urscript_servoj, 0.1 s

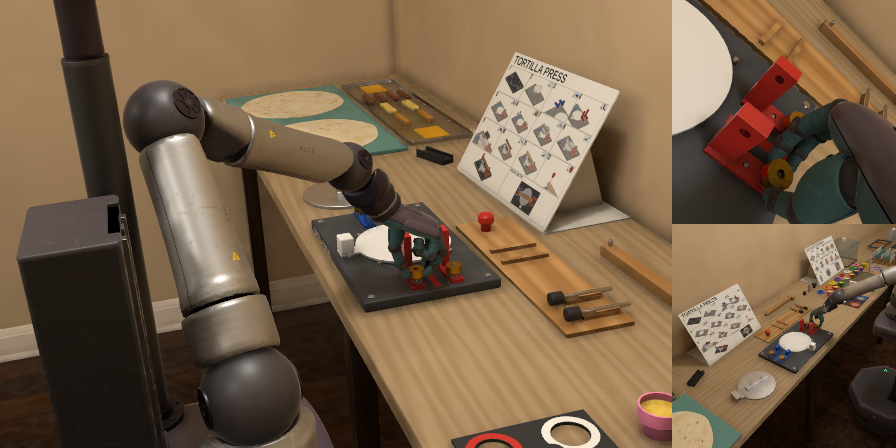R joints -102 38 -59 99 7 34 48, 397 399 51, -1 0 -100, 100 6 -1, 18, tips 14 30 124, 25 64 125, 6 63 125, -10 43 56, -22 42 51. Torso joints 581. Base. Camera -12 -822 682, 20 90 -39, 97 -25 -7
servoj([-1.7727, 0.6670, -1.0319, 1.7260, 0.1177, 0.5988, 0.8334])
rq_move(206)
set_thumb([0.014, 0.030, 0.124])
set_index([0.025, 0.064, 0.125])
set_middle([0.006, 0.063, 0.125])
set_ring([-0.010, 0.043, 0.056])
set_little([-0.022, 0.042, 0.051])
set_torso([0.581])
set_base([0.000, 0.000, 0.0000])

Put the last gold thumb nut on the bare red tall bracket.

servoj([-1.7990, 0.9006, -1.1723, 1.5196, 0.2049, 1.0118, 1.2808])
rq_move(245)
set_thumb([0.017, 0.046, 0.120])
set_index([0.023, 0.055, 0.123])
set_middle([0.006, 0.057, 0.122])
set_little([-0.022, 0.041, 0.052])
set_base([0.000, 0.000, 0.0001])
